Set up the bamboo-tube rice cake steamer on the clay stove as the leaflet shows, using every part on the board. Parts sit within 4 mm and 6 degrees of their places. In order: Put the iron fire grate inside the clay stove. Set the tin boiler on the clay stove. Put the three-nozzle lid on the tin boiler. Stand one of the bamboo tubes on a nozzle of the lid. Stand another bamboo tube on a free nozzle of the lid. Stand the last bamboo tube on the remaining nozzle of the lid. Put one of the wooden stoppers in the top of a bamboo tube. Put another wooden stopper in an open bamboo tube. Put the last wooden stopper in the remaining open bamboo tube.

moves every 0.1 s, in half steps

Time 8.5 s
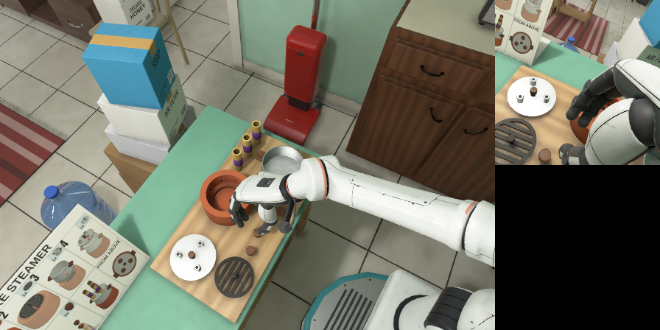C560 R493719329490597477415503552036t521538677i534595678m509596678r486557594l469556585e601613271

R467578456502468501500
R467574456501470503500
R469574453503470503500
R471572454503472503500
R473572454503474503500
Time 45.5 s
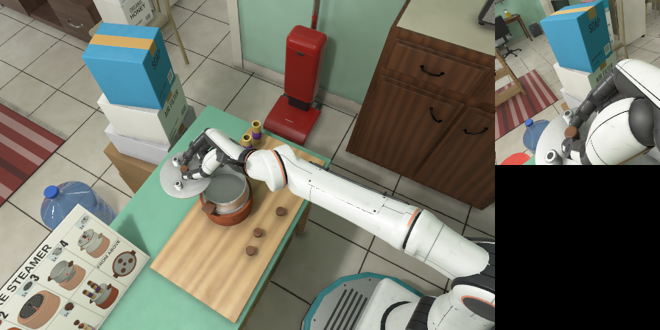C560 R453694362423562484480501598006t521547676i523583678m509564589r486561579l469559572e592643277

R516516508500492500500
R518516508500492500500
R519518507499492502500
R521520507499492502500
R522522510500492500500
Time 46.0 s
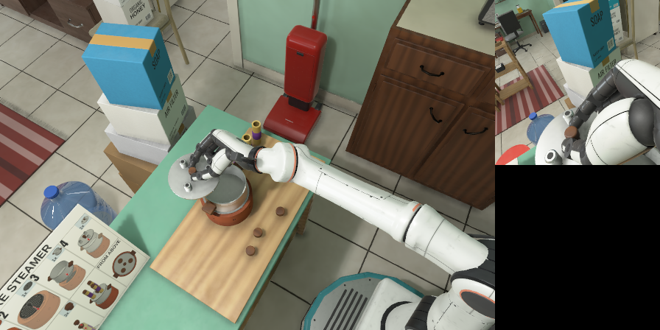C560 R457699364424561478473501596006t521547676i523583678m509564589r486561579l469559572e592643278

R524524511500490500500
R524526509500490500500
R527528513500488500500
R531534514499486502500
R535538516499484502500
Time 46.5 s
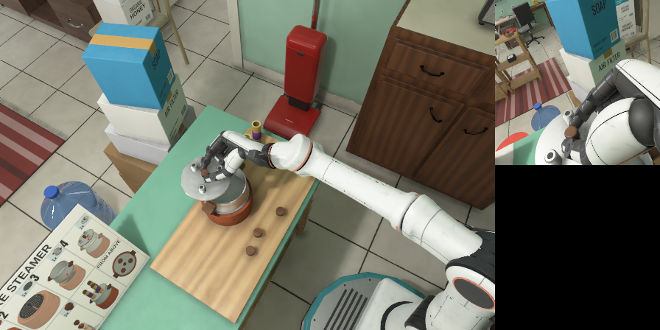C560 R464708367427561470462501593006t521547676i523583678m509564589r486561579l469559572e592644282

R540542518500482500500
R543546517500482500500
R538540513500484500500
R533532511500486500500
R520514505
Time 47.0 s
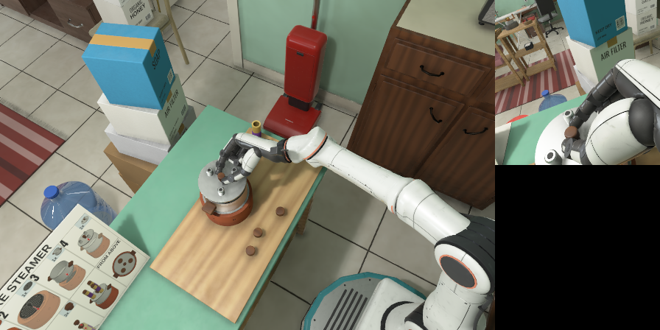C560 R474719370432561460449500586006t521547676i523583678m509564589r486561579l469559572e590645289

hold
R501496498
hold
hold
hold
R503498497
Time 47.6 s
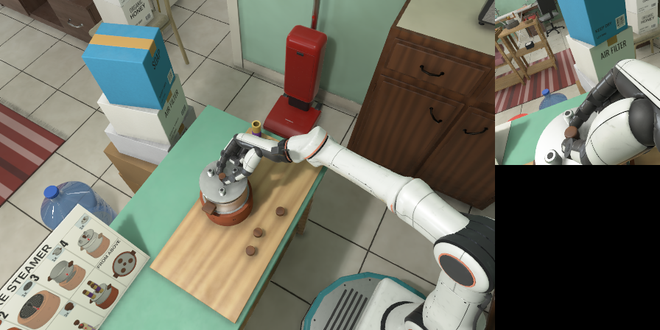C560 R474719370432561460449500586006t521547676i523583678m509564589r486561579l469559572e590646289

R502498496
R501498498
hold
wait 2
R503500499
R502504501
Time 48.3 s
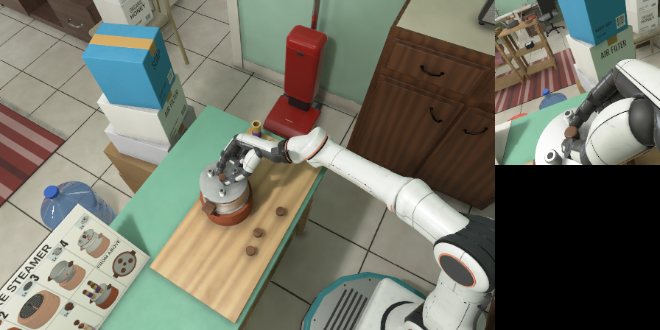C560 R474720370432561460449500586006t521547676i523583678m509564589r486561579l469559572e590646289

R502508501
R502508501500502500500
R503508499
R501508498
R501508498
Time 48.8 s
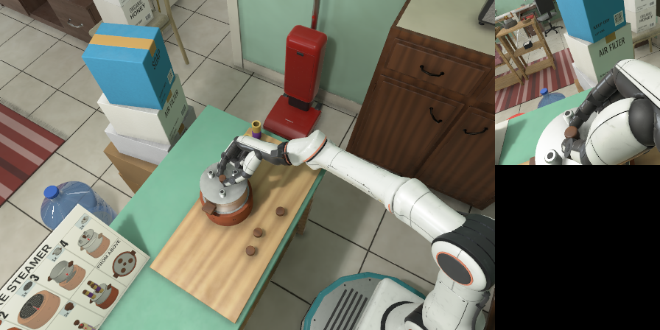C560 R473723370432561460450500587006t521547676i523583678m509564589r486561579l469559572e589646290

R503508499
R503506497
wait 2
R503498499
hold
R501500498t503512497i502489497
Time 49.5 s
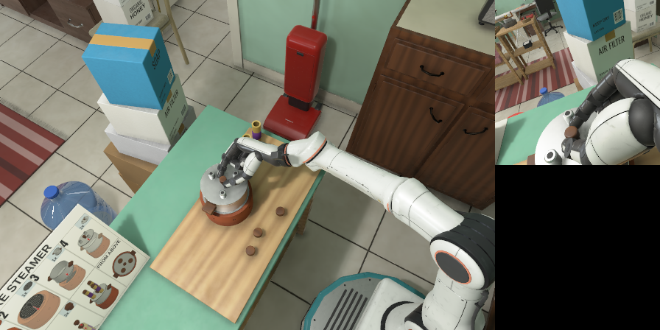C560 R474724370432561460450500587006t521547676i523583678m509564589r486561579l469559572e589646291

Rt499500500i500500501
Rt500499500i500501500
R503500499t500498500i500501499
Rt500498500i500501499
Rt500498500i499502500
Rt500493500i498509500m500498506r500497504l501498505
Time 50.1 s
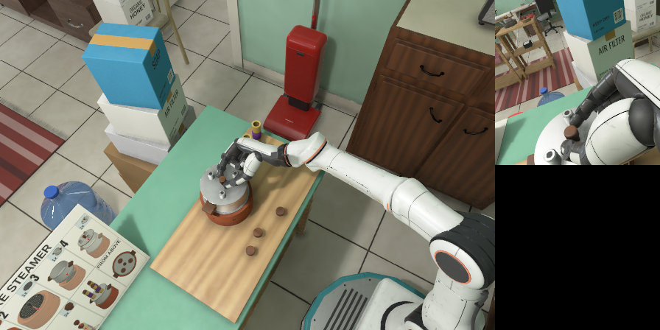C560 R474725370432561460450500587010t521544676i523586678m509564589r486561579l469559572e589646291

Rt500495500i498510500m500499505r500496505l500498505
Rt500496500i499507500m500498511r500498508l501498508
Rm500500506r500499505l501499506
R503486499m500501506r500500504l500500504
R504466500m500500503r500500503l500500502
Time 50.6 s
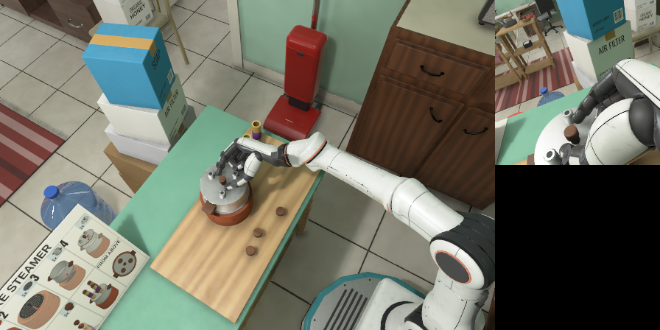C560 R474724370432561460450501586020t521538676i521596678m509562600r486557588l469556581e589646290

R512454512500502500500t501494500i500505500m499500503r500500503l500500502
R522458530500504500500m499500503r500500503
R533474553499506502500m500500503r500500503l501500502
R545496574499510502500t500499500l501499501
R552512588498514504500l501499501
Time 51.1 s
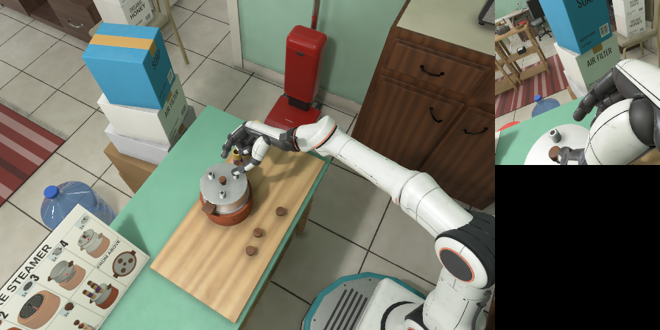C560 R481716381430561464454501589028t522532676i522601678m509562605r486557593l470556584e591646292

R554520589498518504500
R552524588498520504500
R554524589500520504500
R554524589500522504500
R553524586500522504500
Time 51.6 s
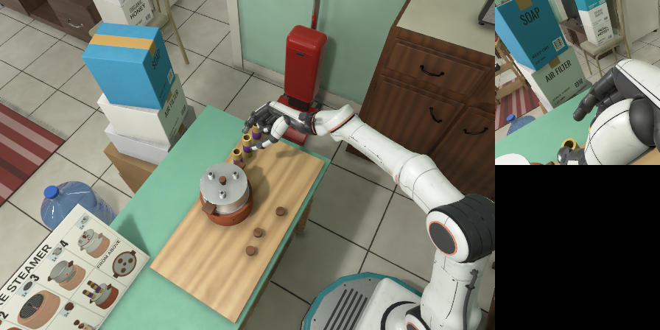C560 R495722406422558475470501595028t522532676i522601678m509562605r486557593l470555585e591650302

R552524588500520504500
R548526586500518504500
R543526579501518503500
R532526565501514503500
R515528544502510501500
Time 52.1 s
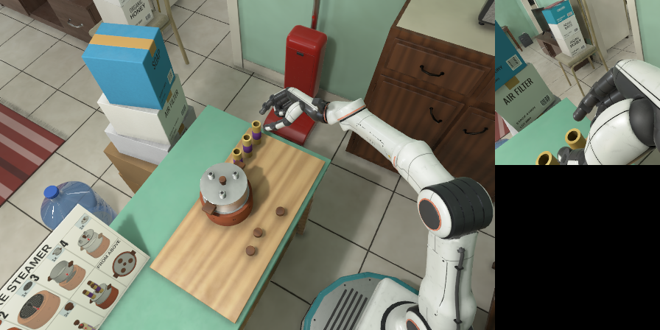C560 R507730429417555487484501599028t522532676i522601678m509562605r486557593l470555585e592656315

R494530517500508500500
R487520500
hold
hold
hold
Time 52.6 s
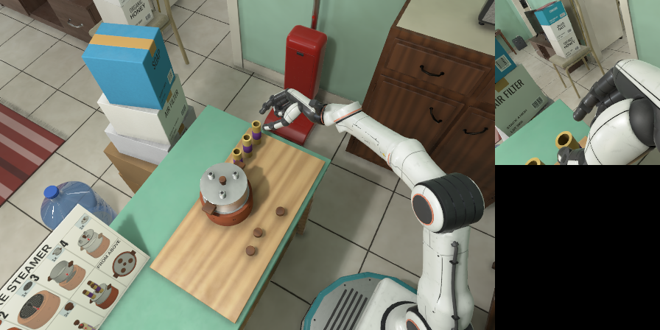C560 R506734432417554489488501599028t522533676i522601678m509562605r486557593l470555585e591658317

hold
hold
R500496496
hold
R499496497
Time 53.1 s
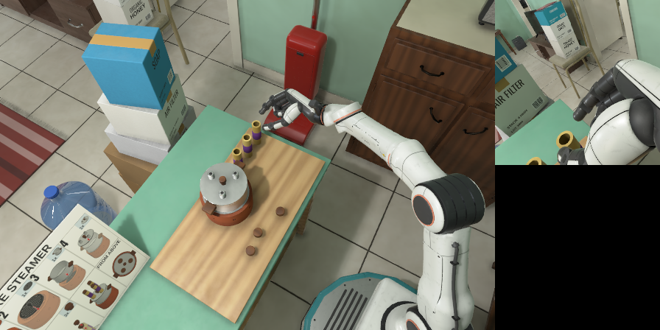C560 R506734432417555490488501599028t522533676i522601678m509562605r486557593l470555585e591658317

hold
hold
R493512497
R484524497502500501500
R478530496
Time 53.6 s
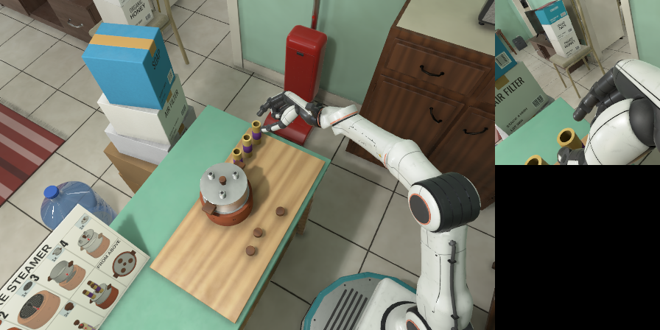C560 R503738432417555490488500599028t522533676i522601678m509562605r486557593l470555585e590659318

R478530494t500502500i500497500
R481524493t500504500i500495500
R487516494t500504500i500495500
R495506497t500504500i500495500
Rt500503500i500495500
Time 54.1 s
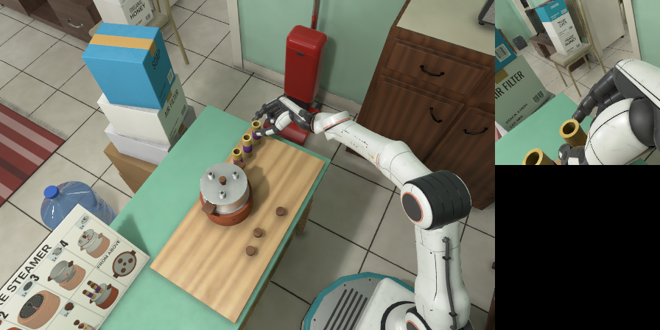C560 R499743431417554490488500599020t522537676i522595678m509562605r486557593l470555585e587661320

Rt500503500i500495500
Rt500503500i500494500
Rt499504500i500494500
Rt499504500i500494500
Rt500503499i500495498
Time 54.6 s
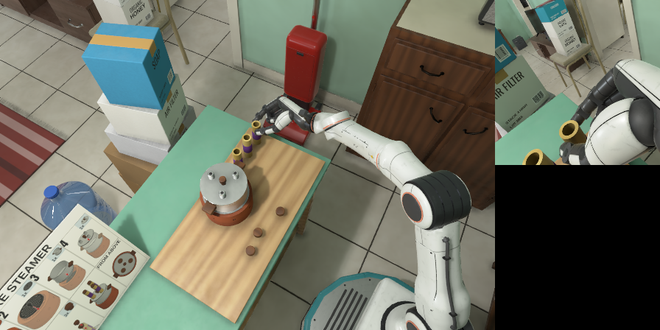C560 R499743431417554490488500599014t521540677i522589679m509562605r486557593l470555585e587661320

Rt501510497i502489496m500500497r500500497l500501497
R501496498t502517495i503483494m500499495r500500496l501500496
R501478498t502519495i503483495m500500495r500500496l501501496
R502456496m500500495r500500496l501501496
R503432493500498500500m500500496r500500496
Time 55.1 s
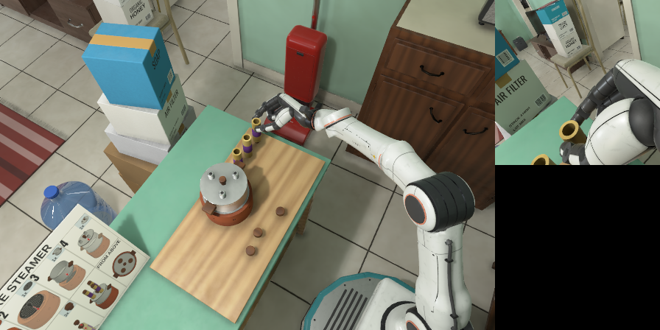C560 R499737431417554490488500599013t522541676i523587678m509562598r486557588l470557579e588660318

R503418488500496500500m500500496r500501496l500501497
R506406477500494500500m500500496r500501496l500501497
R510404465500492500500m500500496r499501496l500501497
R513402458500490500500m500500496r499501496l500501497
R512404455500490500500m500501496l500501497
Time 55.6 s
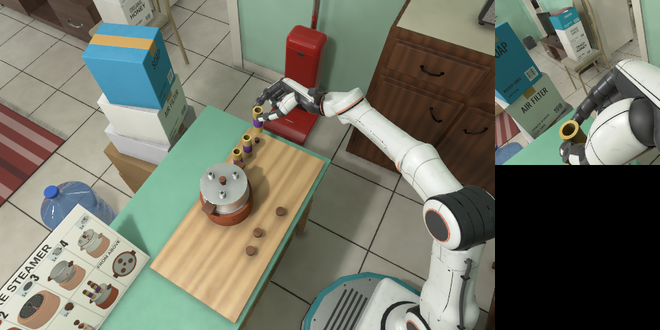C560 R502712423417554485482500598013t522541676i523587678m510562592r486558582l469559574e592652307

R510408450500490500500
R506410443500488500500m500502498r500502498
R500418434500488500500
R489430424498488499500
R473452415498486499500
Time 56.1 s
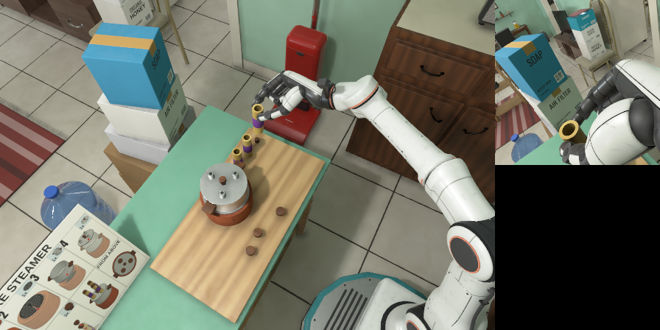C560 R501691405419554478474500597014t522541676i523587678m510564589r486560580l469559573e596646293

R460474409500486500500
R452494408500488500500
R448504408500488500500
R445510409498488499500
R447512410498488499500
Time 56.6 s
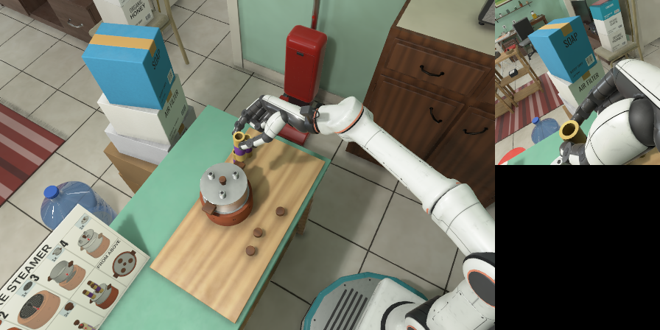C560 R487691380422555470464500593014t522541676i523587678m510564589r486560580l469559573e598643280

R448512412500490500500
R451512416500492500500
R456514423500492500500
R464514435
R477520459500496500500
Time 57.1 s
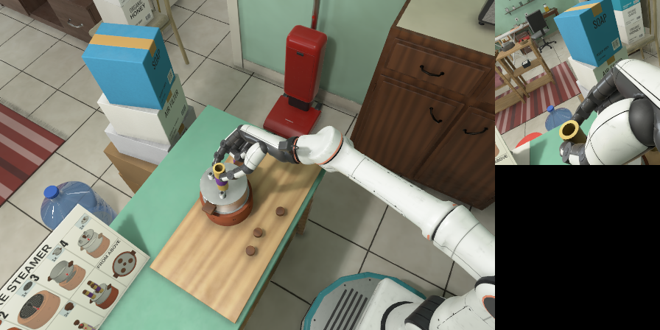C560 R474695360424555466459500591014t522541676i523587678m510564589r486560580l469559573e600642273

R489522480
R497516492497498501500
hold
hold
Rt503519495r499501499
